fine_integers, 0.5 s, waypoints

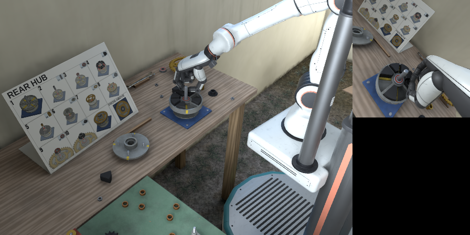R 456 250 69, -3 4 -100, 88 48 0, 0, tips 25 60 148, 27 75 151, 9 64 89, -14 60 80, -31 59 73. Base. Camera -482 1052 957, 61 -47 -64, -62 -78 -1
45569,25002,6865,-15737,-26669,-324,0,2477,5965,14849,2738,7505,15106,921,6353,8931,-1434,6033,7962,-3097,5927,7265,0,0,0

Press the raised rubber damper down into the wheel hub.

44985,25796,11356,-16644,-25718,-399,1467,2413,4104,15500,2475,9226,15629,926,6225,10429,-1416,5713,8918,-2987,5603,8307,3,-1,-1
